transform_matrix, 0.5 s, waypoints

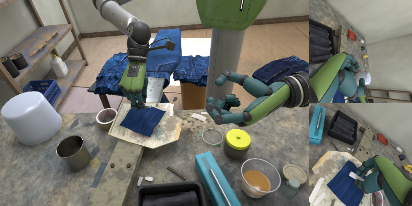R 580 -95 956, -1 2 -100, 97 26 -1, 7, tips 16 36 124, 24 59 125, 7 59 125, -10 43 56, -22 41 51. L 642 146 1146, 8 -98 16, -91 0 42, 14, tips 17 -26 106, 17 -68 108, 7 -43 74, -10 -40 66, -21 -39 60. Camera 928 239 1393, -57 -46 -68, -55 83 -11
right matrix: -0.257 0.966 -0.010 0.580 0.966 0.257 0.017 -0.095 0.019 -0.006 -1.000 0.956; gripper: 0.007; thumb: 0.016 0.036 0.124; index: 0.024 0.059 0.125; middle: 0.007 0.059 0.125; ring: -0.010 0.043 0.056; little: -0.022 0.041 0.051
left matrix: 0.415 -0.906 0.077 0.642 0.177 -0.003 -0.984 0.146 0.892 0.423 0.159 1.146; gripper: 0.014; thumb: 0.017 -0.026 0.106; index: 0.017 -0.068 0.108; middle: 0.007 -0.043 0.074; ring: -0.010 -0.040 0.066; little: -0.021 -0.039 0.060

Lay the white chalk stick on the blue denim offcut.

right matrix: -0.259 0.966 -0.013 0.584 0.966 0.259 0.018 -0.095 0.021 -0.008 -1.000 0.919; gripper: 0.000; thumb: 0.017 0.054 0.117; index: 0.022 0.050 0.121; middle: 0.006 0.050 0.121; ring: -0.010 0.042 0.056; little: -0.021 0.040 0.053
left matrix: 0.417 -0.906 0.074 0.642 0.177 0.001 -0.984 0.146 0.891 0.424 0.161 1.146; thumb: 0.017 -0.027 0.106; index: 0.017 -0.067 0.108; middle: 0.007 -0.044 0.073
